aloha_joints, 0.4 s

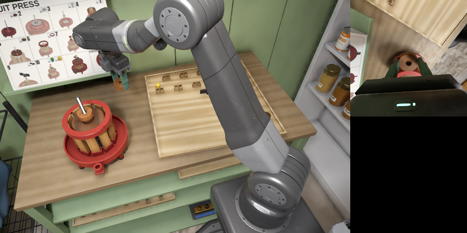R joints -40 43 62 0 75 -79, 558 331 249, 0 -1 -100, -87 -49 0, 50. Torso joints 544. Base. Camera -163 300 833, 64 -14 -75, -27 -96 -5
[-0.698, 0.751, 1.078, -0.006, 1.314, -1.382, 0.45, 0.544, 0.000, 0.000, 0.000]

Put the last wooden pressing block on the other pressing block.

[-0.849, 0.764, 0.905, -0.001, 1.474, -1.232, 0.37, 0.544, 0.000, 0.000, 0.000]
